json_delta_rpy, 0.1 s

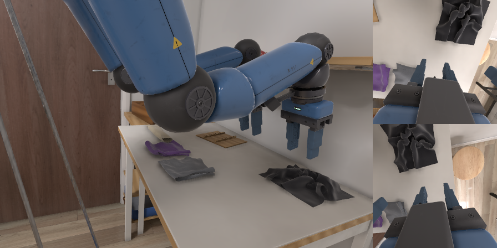R 610 -138 171, 24 2 -97, 0 -100 -2, 44. L 600 36 171, 25 -2 -97, -1 -100 2, 44. Base. Camera 134 -460 336, 43 87 -25, 90 -42 8

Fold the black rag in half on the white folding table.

{"right": {"position": {"x": 0.0, "y": 0.0, "z": -10.3}}, "left": {"position": {"x": -0.3, "y": -0.1, "z": -9.7}}}
